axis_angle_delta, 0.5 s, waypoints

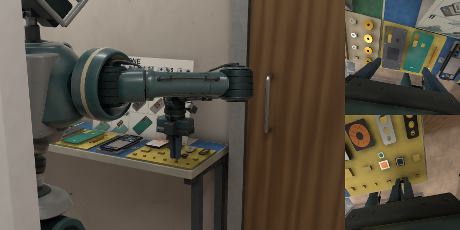R 372 -228 32, 1 0 -100, 1 -100 0, 9. L 426 261 118, 0 0 -100, 1 -100 0, 110. Base. Camera -867 -924 527, 84 48 -25, 49 -87 -1

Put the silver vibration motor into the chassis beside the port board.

right position: 0.1 18.8 1.7; rotation: 0.35 0.57 -0.74 0.7; gripper: 0.7
left position: 0.0 0.0 0.0
base: 0.0 0.0 0.0
